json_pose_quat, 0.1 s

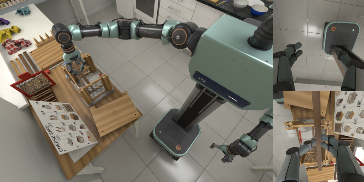R 446 -641 1126, 9 3 -99, 99 -9 9, 11, tips 0 -14 145, 12 14 146, -12 13 146. L 112 288 711, 0 0 -100, 0 -100 0, 90, tips 0 54 145, 12 -53 147, -12 -53 147. Base. Camera 566 -41 1734, -36 -36 -86, -69 72 -2
{"right": {"position": [0.446, -0.641, 1.126], "rotation": [0.020, 0.736, 0.676, 0.046], "gripper": 0.011, "thumb": [0.000, -0.014, 0.145], "index": [0.012, 0.014, 0.146], "middle": [-0.012, 0.013, 0.146]}, "left": {"position": [0.112, 0.288, 0.711], "rotation": [0.001, -1.000, -0.001, 0.000], "gripper": 0.090, "thumb": [0.000, 0.054, 0.145], "index": [0.012, -0.053, 0.147], "middle": [-0.012, -0.053, 0.147]}, "base": [0.000, 0.000, 0.000]}

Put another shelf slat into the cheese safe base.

{"right": {"position": [0.415, -0.681, 1.109], "rotation": [0.011, 0.742, 0.670, 0.029], "gripper": 0.000, "thumb": [0.000, -0.006, 0.142], "index": [0.012, 0.007, 0.144], "middle": [-0.012, 0.007, 0.144]}, "left": {"position": [0.112, 0.289, 0.711], "thumb": [0.000, 0.054, 0.146]}}
